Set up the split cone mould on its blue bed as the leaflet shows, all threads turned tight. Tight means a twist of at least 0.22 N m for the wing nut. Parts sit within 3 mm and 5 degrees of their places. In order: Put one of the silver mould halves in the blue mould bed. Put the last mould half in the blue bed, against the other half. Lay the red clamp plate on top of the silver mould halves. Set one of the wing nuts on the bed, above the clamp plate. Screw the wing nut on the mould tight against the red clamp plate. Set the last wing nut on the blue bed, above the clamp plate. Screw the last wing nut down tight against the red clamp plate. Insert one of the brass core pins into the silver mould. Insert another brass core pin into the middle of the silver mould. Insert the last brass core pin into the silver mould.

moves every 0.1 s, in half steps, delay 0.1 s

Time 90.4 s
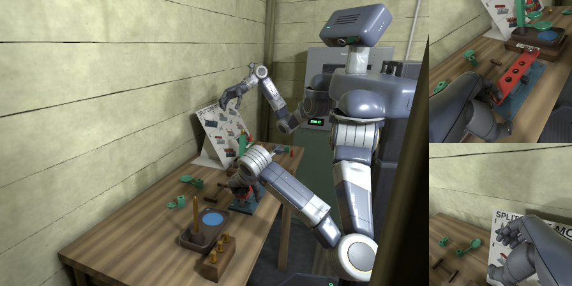C520 R514565554483571431403499524044t515517624i521576626m504577626r488577622l473579609e591595580 L525615440532593520551501414026t515481624i517424626m506456574r490460566l478461559e569607361

L461506510498508499500
L469506524498508499500i498498500
L483504532500506500500i497496500
L498504536500506500500i498495500e468490509
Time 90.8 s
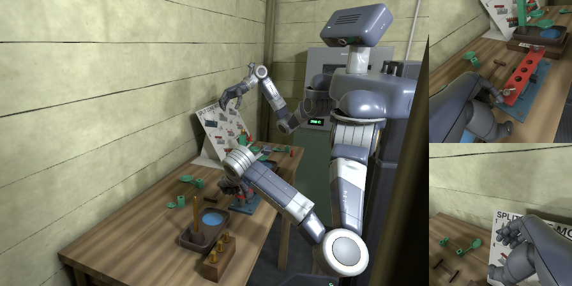C520 R513565553483571431403500523044t515517624i521576626m504577626r488577622l473579609e591595580 L517615441534592517545500411023t515481624i516431625m506456574r490460566l478461559e560604362

L515502532500508500500i498494501
L527502524500508500500i499494501
L535500510500506500500i500494501
L538502498500506500500i500495500
